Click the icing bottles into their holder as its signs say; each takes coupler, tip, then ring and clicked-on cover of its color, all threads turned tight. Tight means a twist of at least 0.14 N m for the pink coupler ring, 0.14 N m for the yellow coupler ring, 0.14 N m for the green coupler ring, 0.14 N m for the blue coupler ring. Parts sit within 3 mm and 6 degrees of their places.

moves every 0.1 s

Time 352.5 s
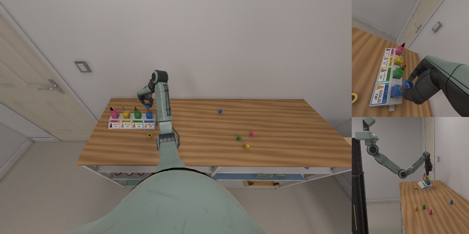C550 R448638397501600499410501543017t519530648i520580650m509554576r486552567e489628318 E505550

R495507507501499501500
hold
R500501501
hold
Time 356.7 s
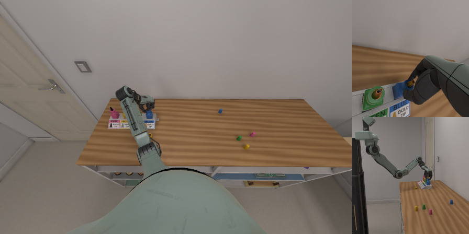C550 R447654399500600500570500571017t520531648i520580649m509554576r486552567e467633305 E505550

R500498500499513500500
R500498500500508500500
hold
hold
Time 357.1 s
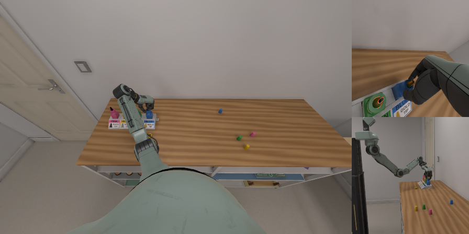C550 R447653398500600500580500560017t520530648i520580649m509554576r486552567e465629308 E505550

R500498500t501509498m500500501r500500501
Rt500499500i500501500m500500502r500499502
Rt500495500i501505500m500500503r500499503
Rt495496500i505504500m500500503
Rt487501500i512500500m500500503r500500502
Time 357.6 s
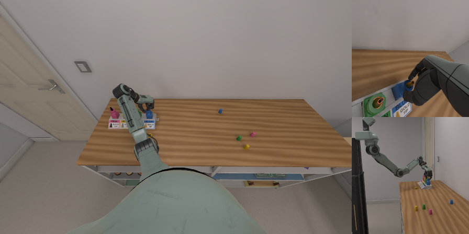C550 R447653399500600500580500560023t516526648i524584649m509554579r486551570e465629308 E505550

Rt481507500i517493500r500500502
Rt483510500i515490500m500500502
Rt492510500i507491500r500500502
Rt502510500i499491499m500500502
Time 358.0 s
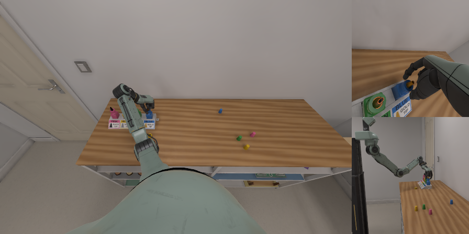C550 R447653398500600500580500561007t498537648i541573650m509554582r486551572e465629308 E505550

Rt508511499i494490497
Rt510506500i494492498
Rr500499501
Rt510504500i495494498
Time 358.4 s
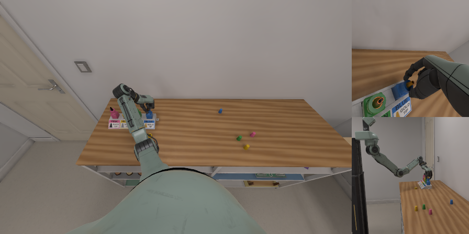C550 R447653398500600500580500561005t502539648i538572650m508554583r486550573e465629308 E505550

Rt510504499i493495497m500500501
Rt512504499i492495497
Rt513505498i491495497
Rt514506498i492494497
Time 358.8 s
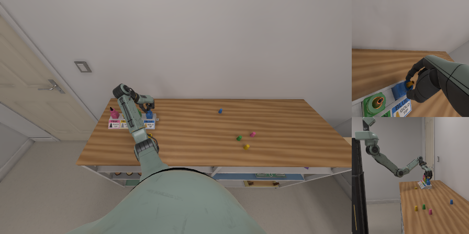C550 R447653398500600500580500561014t510533648i529578650m508554584r486550574e465629308 E505550

Rt513508498i493492498
Rt511509498i494491498
Rt505499500i495501500
Rt503497499i498503499
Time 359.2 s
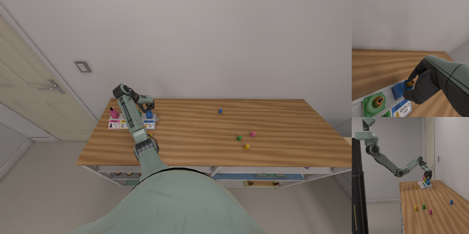C550 R447653398500600500580500561019t518529649i521581650m509554584r486550574e465629308 E505550

Rt502496499i500505499
Rt498497500i502503500
Rt490499500i509500500
Rt483505500i516495500
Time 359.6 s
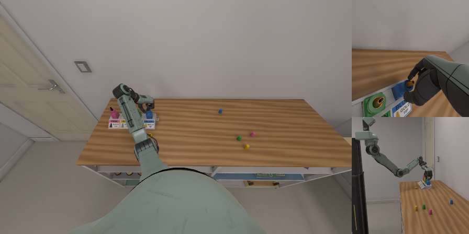C550 R447653398500600500580500561023t512527648i527583649m509554584r486550574e465629308 E505550

Rt482510500i517491500
Rt489510500i511491500
Rt499510500i502491499
Rt506510500i495490498r500500501
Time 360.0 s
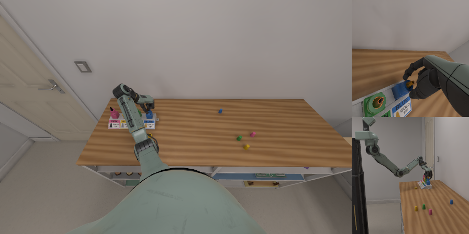C550 R447653398500600500580500561005t499539648i540572649m509554584r486550574e465629308 E505550

Rt508510500i493490498
Rt509506500i495493498
Rt510505500i495494498
Rt511504499i494495497
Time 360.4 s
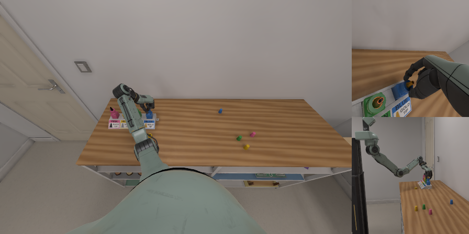C550 R447653398500600500580500561006t503538649i537572650m509554584r486550575e465629308 E505550

Rt511504498i492495497
R500501500t512505498i491495497
Rt513506498i492494497
Rt513507498i492493498
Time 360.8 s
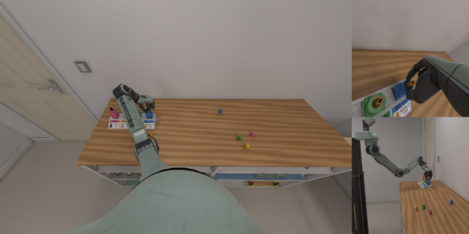C550 R447653398500600500580500561015t512532648i528578649m509554584r486550575e465629308 E505550

Rt511509498i493492498
Rt509510498
Rt503498500i497502500
Rt501495500i499505500
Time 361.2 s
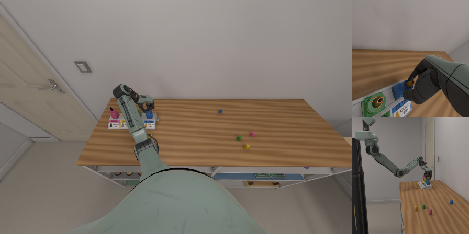C550 R447653398500600500580500561019t519529649i520581650m509554584r486550575e465629308 E505550

Ri501505500
Rt494498500i506502500
Rt486503500i514497500
Rt481508500i517492500
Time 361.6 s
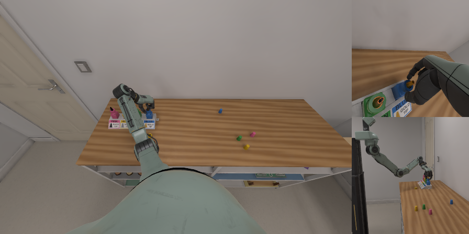C550 R447653398500600500580500561021t508528649i532582650m509554584r486550575e465629308 E505550

Rt485510499i514490499
Rt494510499i505491499
Rt504510500i498491499
Rt509510500i494490498
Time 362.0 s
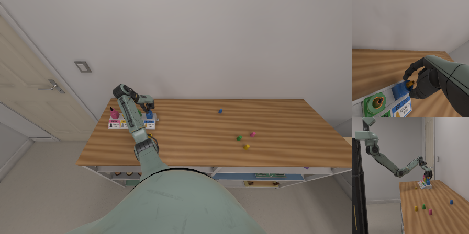C550 R447653398500600500580500561004t500540648i540571649m509554584r486550575e465629308 E505550

Rt509506500i494492498
Rt509505500i495494498
Rt510504500i494494498
Rt511504499i493495497
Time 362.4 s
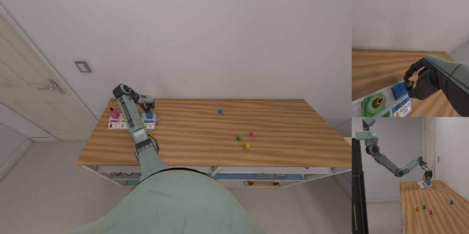C550 R447653398500600500580500561006t503538649i537572650m509554584r486550575e465629308 E505550

Rt512504498i492495497
Rt513505498i491495497
Rt513506498i492494497
Rt512508498i492492497
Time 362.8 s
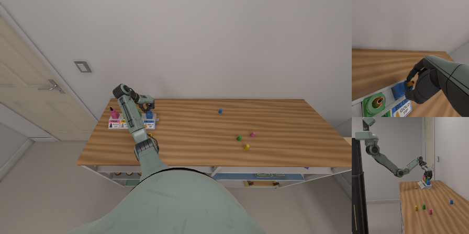C550 R447653398500600500580500561015t513532648i526579649m509554584r486550575e465629308 E505550

Rt510509498
Rt505499500i496501500
Rt503497499i499504500
Rt501496500i499505500
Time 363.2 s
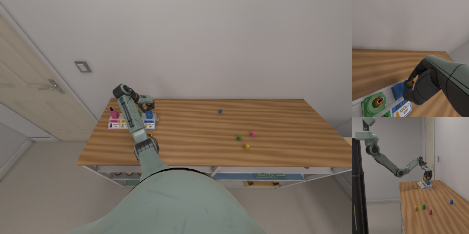C550 R447653398500600500580500561020t519529648i521582649m509554584r486550575e465629308 E505550

R500501500t497497500i504503500
Rt489500500i511499500
Rt482506500i517494500
Rt482510500i516491500
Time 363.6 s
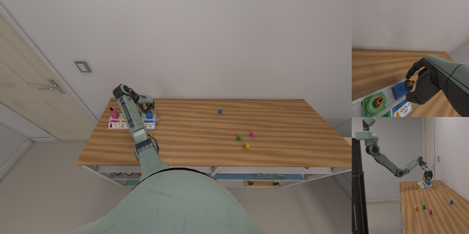C550 R447653398500600500580500561018t504530648i536580650m509554584r486550575e465629308 E505550

Rt490510500i509491500
Rt500510500i500491499
Rt507511500i494490498
Rt509510499i494490497
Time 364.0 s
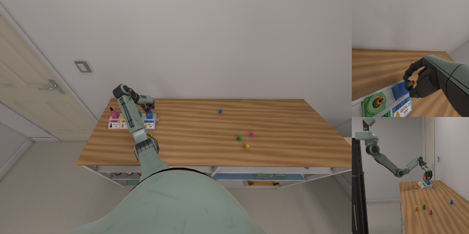C550 R447653398500600500580500561003t500540648i539571649m509554584r486550575e465629308 E505550

Rt509505500i495493498
Rt510504500i494494498
Rt511503500i493495498
Rt512504498i492495497
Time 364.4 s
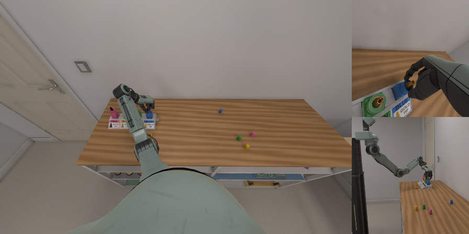C550 R447653398500600500580500561009t504536649i535574650m509554584r486550575e465629308 E505550

Rt513505498i492494497
Rt513506498i491494497
Rt513508498i492493497
Rt511509498i493492498
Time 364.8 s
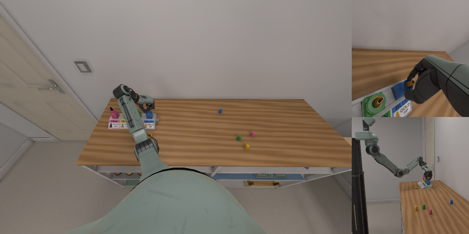C550 R447654398500600500580500561016t515531649i524579649m509554584r486550575e465630308 E505550

Rt509510498
Rt503498500i498502500
Rt501495499i500505499
Rt499496499i502504499
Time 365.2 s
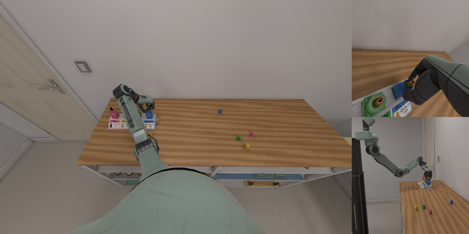C550 R447653398500600500580500561022t519528648i521583649m509554584r486550575e465630308 E505550

Rt492499500i508502500
Rt485504500i515496500
Rt481509500i517491500
Rt487510500i512490500
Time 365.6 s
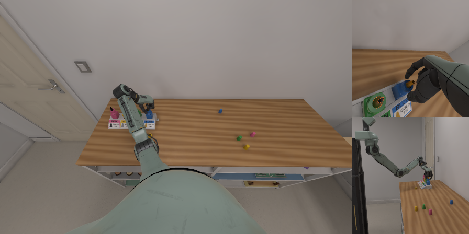C550 R447653398500600500580500561014t501532648i539577649m509554584r486550575e465629308 E505550

Rt496510500i503491500
Rt505510500i496491499
Rt509510499i494490497
Rt509506500i495493498
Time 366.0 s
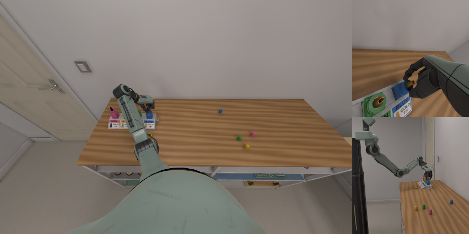C550 R447653398500600500580500561003t501540648i539571649m509554584r486550575e465629308 E505550

Rt509504500i494494498
Rt510504500i494494498
Rt511504499i493495497
Rt512505498i492495497
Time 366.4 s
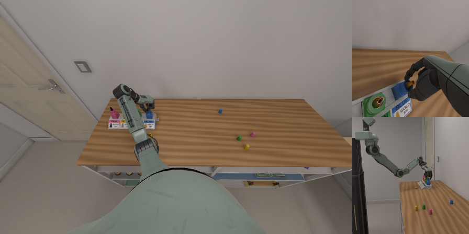C550 R447653398500600500580500561010t505535648i534575650m509554584r486550575e465629308 E505550

Rt513505498i491494497
Rt513507498i491493497
Rt512508498i493492497
Rt510510498i495491498
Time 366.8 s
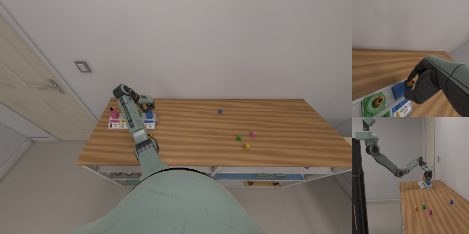C550 R447653398500600500580500561017t516531649i522579649m509554584r486550575e465630308 E505550

Rt504499500i497501500
Rt502496500i499504500
Rt501495499i500505499
R500501500t496497500i505503500
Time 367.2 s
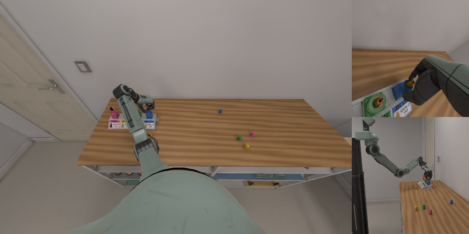C550 R447653398500600500580500561023t519527648i521584649m509554584r486550575e465629308 E505550

Rt487502500i512499500
Rt482507500i518493500
Rt483510500i515490500
Rt492510500i507490500
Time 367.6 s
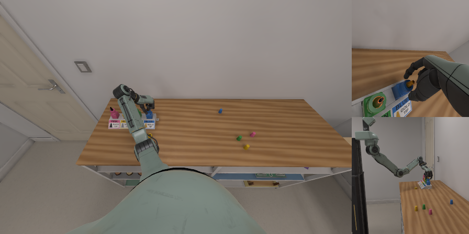C550 R447654398500600500580500561012t498533649i541576650m509554584r486550575e465630308 E505550

Rt502511500i499490499
Rt508511499i494490498
Rt510506500i494492498
hold
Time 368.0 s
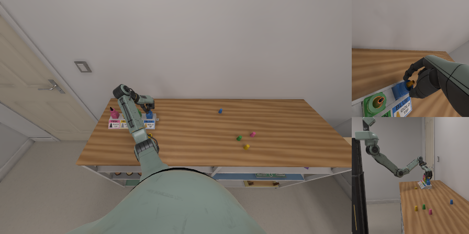C550 R447654398500600500580500561005t501539649i539572650m509554584r486550575e465630308 E505550

Rt509504500i494494498
Rt510504499i493494497
Rt512504498i492495497
Rt513505498i491495497
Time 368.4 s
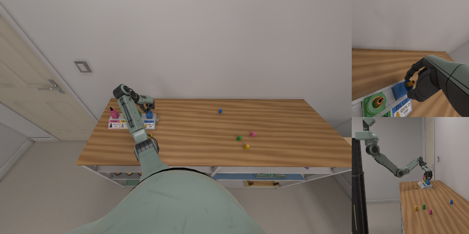C550 R447654398500600500580500561012t507534648i533576650m509554584r486550575e465630307 E505550

Rt513506498i491494497
Rt512508498i492492497
Rt511509497i494491497
Rt505499500i496501500
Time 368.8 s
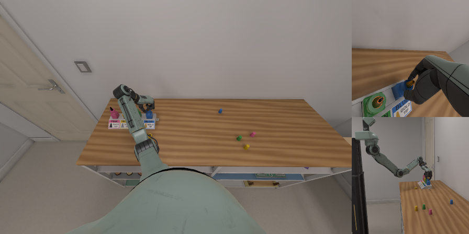C550 R447654398500600500580500561017t518530648i521579649m509554584r486550575e465630307 E505550

Rt503498500i498503500
Rt501496500i499505500
Rt498497500i502503500
Rt491499500i510500500
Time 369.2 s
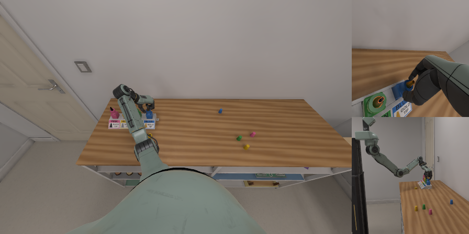C550 R447654398500600500580500561023t518526648i522584650m509554584r486550575e465630308 E505550

Rt483505500i516495500
Rt482510500i517491500
Rt489510499i511491499
Rt498510499i502491499
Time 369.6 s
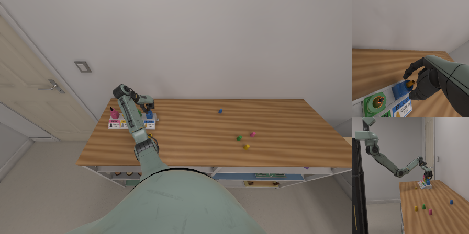C550 R447654398500600500580500561009t499536648i541574649m509554584r486550575e465630308 E505550

Rt506510499i496490498
Rt508510500i493490498
Rt508505500i494493498
Rt509504500i494494498
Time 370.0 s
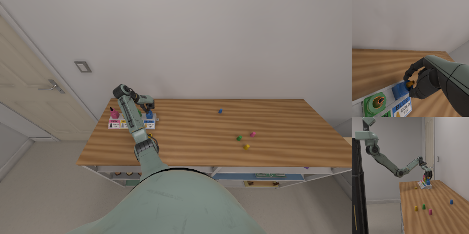C550 R447653398500600500580500561005t501539648i538572650m509554584r486550575e465629308 E505550

Rt510504500i494494498
Rt511504499i493495497
Rt513505499i492495497
Rt513505498i491494497
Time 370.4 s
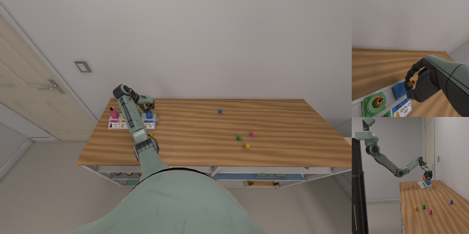C550 R447654398500600500580500561013t509534649i531577650m509554584r486550575e465630308 E505550

Rt513507497i492493497
Rt512508497i493492497
hold
Rt504498500i497502500
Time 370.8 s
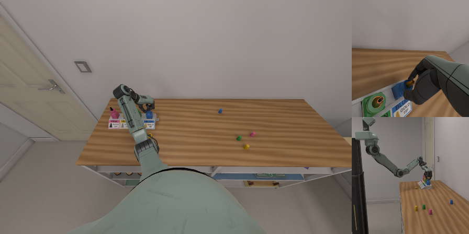C550 R447654398500600500580500561017t518531648i522579649m509554584r486550575e465630308 E505550

Rt501496500i498505500
Rt500496500i500505500
Rt493498500i506502500
Rt486502500i514497500
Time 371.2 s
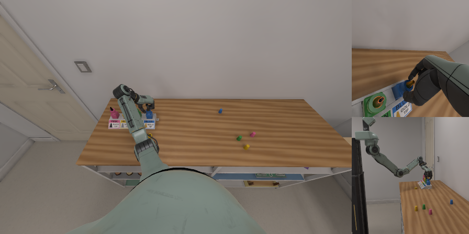C550 R447654398500600500580500561023t515527648i525584649m509554584r486550575e465630308 E505550

Rt482508500i518492500
Rt485510500i514490500
Rt494510500i505491499
Rt503510500i497490499
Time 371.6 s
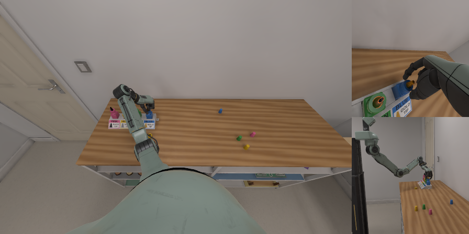C550 R447654398500600500580500561006t498538648i541573649m509554584r486550575e465630308 E505550

Rt508511500i493490498
Rt509506500
Rt509505500i495493498
Rt510504499i494494497
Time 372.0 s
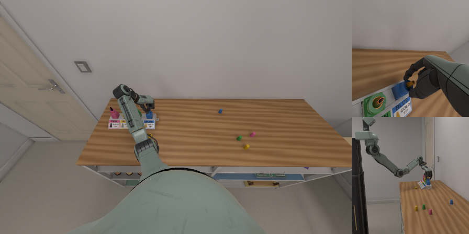C550 R447653398500600500580500561005t502538649i538572650m509554584r486550575e465629308 E505550

R500501500t511504499i493495497
Rt512504499i492495497
Rt513505498i492494497
Rt513506498i492493497
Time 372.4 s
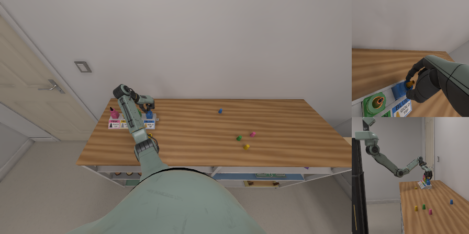C550 R447654398500600500580500561014t511533648i529578650m509554584r486550575e465630308 E505550

Rt512508497i492492497
Rt510509498i494492498
Rt505499500i496501500
Rt503497500i499504500
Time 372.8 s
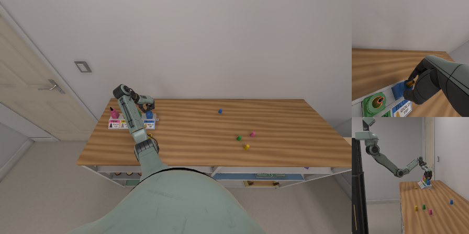C550 R447654398500600500580500561018t518530648i521580650m509554584r486550575e465630308 E505550

Rt502495500i500505500
Rt497497500i504503500
Rt489500500i511499500
Rt482506500i517494500
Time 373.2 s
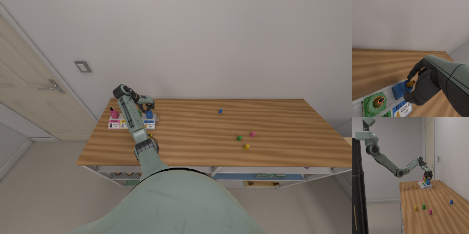C550 R447654398500600500580500561022t512527648i529583650m509554584r486550575e465629308 E505550

Rt482510500i516491500
Rt490510500i509491500
Rt500510500i500491499
Rt507511499i494490497
